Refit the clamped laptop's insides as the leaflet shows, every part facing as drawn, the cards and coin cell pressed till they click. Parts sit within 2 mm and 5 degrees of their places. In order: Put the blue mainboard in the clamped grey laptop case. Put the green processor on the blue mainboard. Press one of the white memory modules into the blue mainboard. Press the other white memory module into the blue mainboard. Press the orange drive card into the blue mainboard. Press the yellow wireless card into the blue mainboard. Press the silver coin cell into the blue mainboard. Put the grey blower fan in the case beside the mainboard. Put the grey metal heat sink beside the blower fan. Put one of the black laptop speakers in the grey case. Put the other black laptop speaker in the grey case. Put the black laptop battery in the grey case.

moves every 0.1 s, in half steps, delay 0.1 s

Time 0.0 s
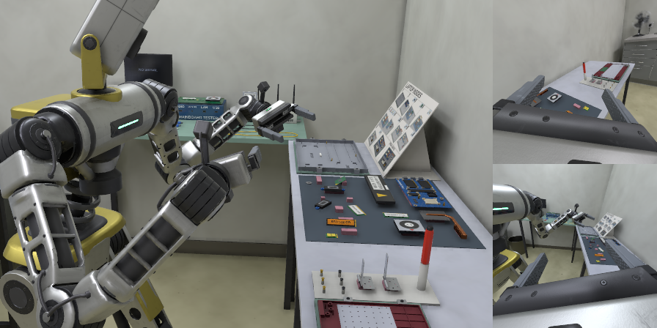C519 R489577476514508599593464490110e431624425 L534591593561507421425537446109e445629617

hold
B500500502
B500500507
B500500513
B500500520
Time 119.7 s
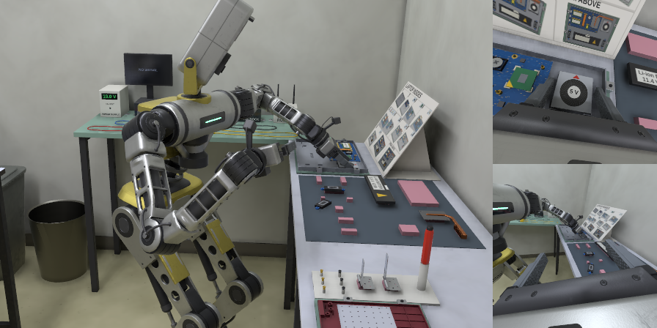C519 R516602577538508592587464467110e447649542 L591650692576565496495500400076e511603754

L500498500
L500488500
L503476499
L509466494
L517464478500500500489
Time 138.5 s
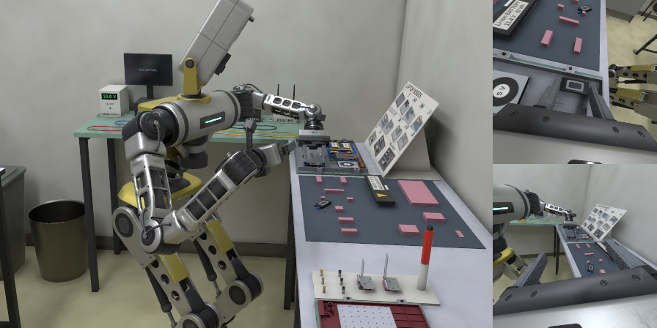C519 R516602577538508592587464467110e447649542 L559648686496563423400500505052e495604756

L500508500
L500506500
L500504500
hold
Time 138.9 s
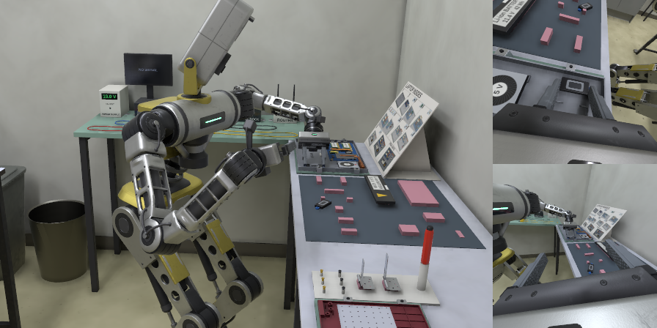C519 R516602577538508592587464467110e447649542 L559650686496563422400500505052e495604756

hold
L500502500
L500502500500500500510
L500500500
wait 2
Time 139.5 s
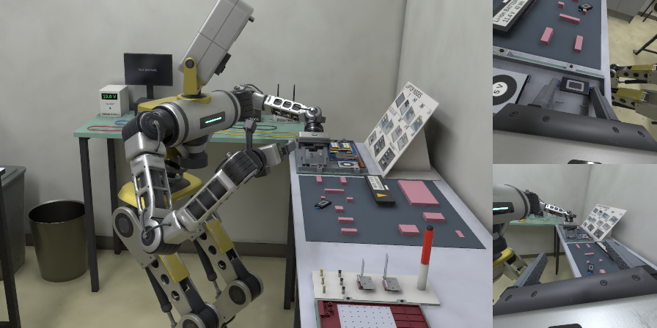C519 R516602577538508592587464467110e447649542 L559650686496563422400500505062e495604756

hold
L500490500
L500480500
L499470490500496500500
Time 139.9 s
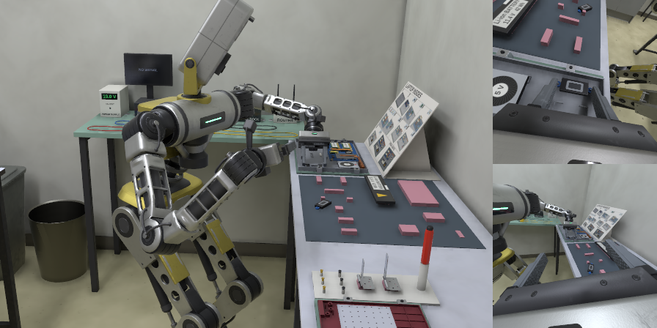C519 R516602577538508592587464467110e447649542 L559649686496563422400500505062e495604756

L499466476500492500497e493500500
L501474443503482499500e500498500
L505488415504472501500
L518496402504466501500
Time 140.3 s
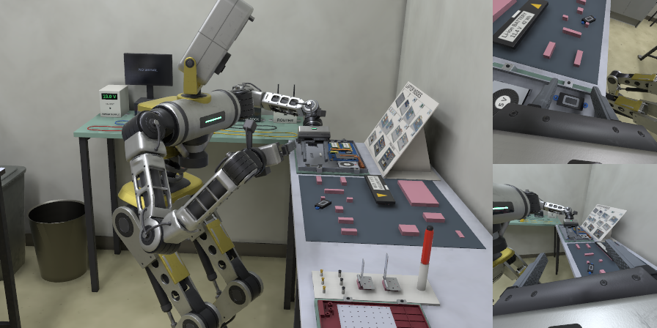C519 R516602577538508592587464467110e447649542 L559643678503564423400500496062e495603756

L534496403503464499500
L551496407503466499500
L560498408503468499500e620480473
L555498405502472501500e624494459
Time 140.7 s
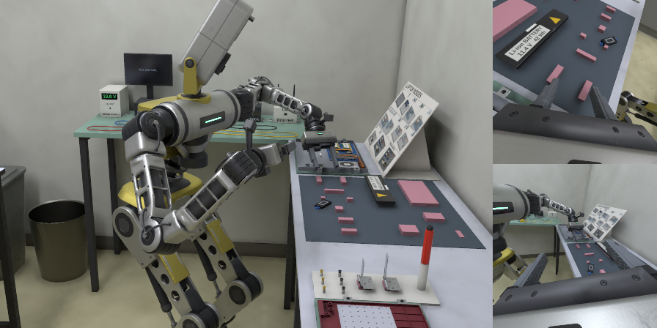C519 R516602577538508592587464467110e447649542 L567642657522567429404500471059e509596755

L542496399502474501500e624502445
L528496394502474501500e622504429
L517498394502474501500e619508415
L499498395503474499500e612506401
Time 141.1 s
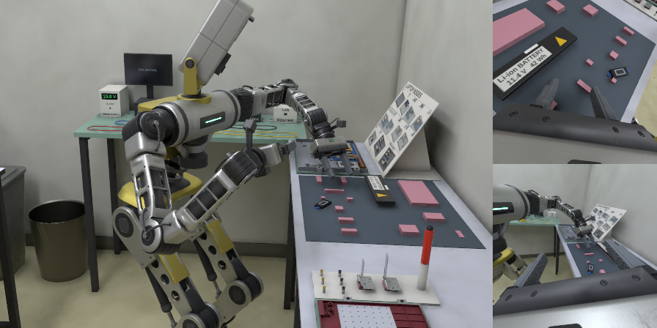C519 R516602577538508592587464467110e447649542 L575642636534568435411500454059e535596743

L484498399503472499500e603502386
L467496407502472501500
L456496421501472503500
L448498440501472503500
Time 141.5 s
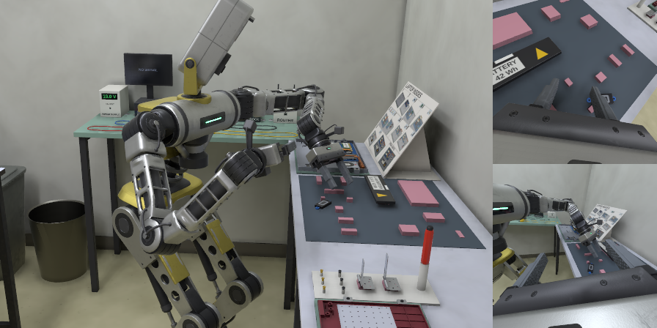C519 R516602577538508592587464467110e447649542 L570641615545570444422501437059e557597719

L450500456502474504500
L461504468501480503500
L474512474502484501500e515500429
L486518481502488501500e508504448
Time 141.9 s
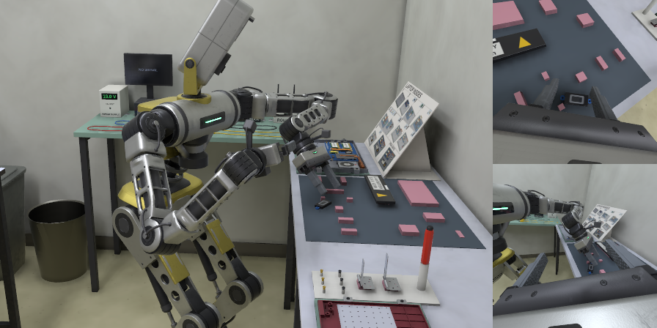C519 R516602577538508592587464467110e447649542 L561642606552571453434500425059e566599697

L493516488
L498512496
hold
hold
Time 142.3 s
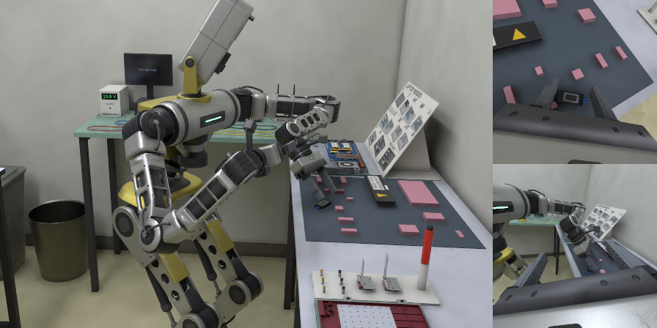C519 R516602577538508592587464467110e447649542 L559645604554572456437500423059e567600689

hold
L502514501
L502528501502498501500
L501528503
L500518500
